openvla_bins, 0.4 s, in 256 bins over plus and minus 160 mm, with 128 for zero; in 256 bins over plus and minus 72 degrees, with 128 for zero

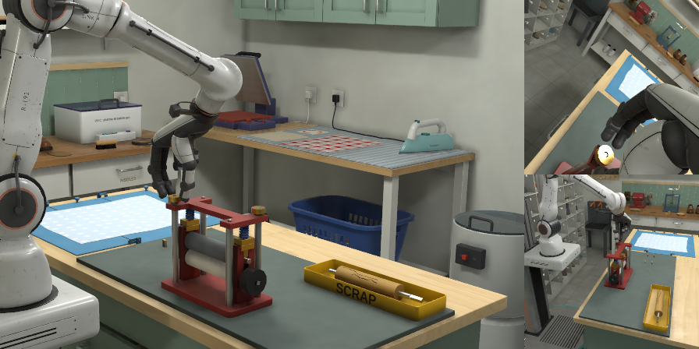R -194 37 1798, 1 97 22, -72 -15 68, 38, tips 21 37 176, 33 96 178, 9 96 178, -14 57 94, -30 55 85. Base. Camera 660, 1 -98 -21

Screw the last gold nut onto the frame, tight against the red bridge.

128 129 129 129 92 121 70 128 128 128 128 128 128 128 128 128 128 128 128 128 128 128 128 128 128
